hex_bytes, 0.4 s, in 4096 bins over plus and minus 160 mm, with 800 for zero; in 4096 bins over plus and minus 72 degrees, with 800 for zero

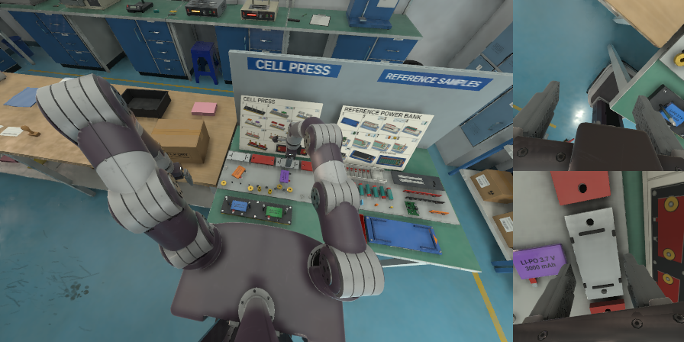R 174 763 543, 0 100 0, 17 0 99, 60. L -329 645 329, 0 100 1, 96 0 27, 94. Base. Camera 1637, 0 85 52, 100 0 0

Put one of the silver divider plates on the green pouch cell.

80A7FB86E7FB8008075BE800800800800800800000800800800
